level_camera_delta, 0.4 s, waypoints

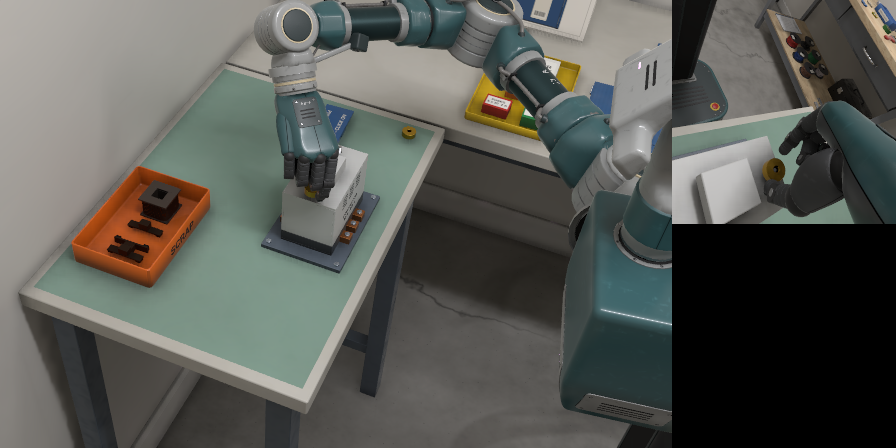R 27 846 924, -1 100 0, 36 0 -93, 18, tips 15 24 124, 15 70 125, 6 44 74, -10 40 66, -21 39 60. Base. Camera 977, 5 71 70, 100 -7 0

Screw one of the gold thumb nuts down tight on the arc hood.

R501504501501396500501t501500500i500500500m500500500r500500500l500500500 B500500500
